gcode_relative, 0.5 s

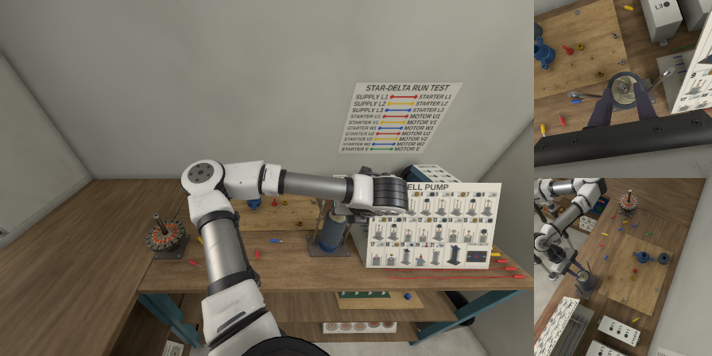R 686 -111 210, 57 14 -81, 22 -98 -1, 32. Base. Camera 255 21 624, 78 19 -59, 24 -97 0

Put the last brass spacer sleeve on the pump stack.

G91 G1 X-45.7 Y61.0 Z9.0 A0.2 B0.5 C-24.4 S32.3
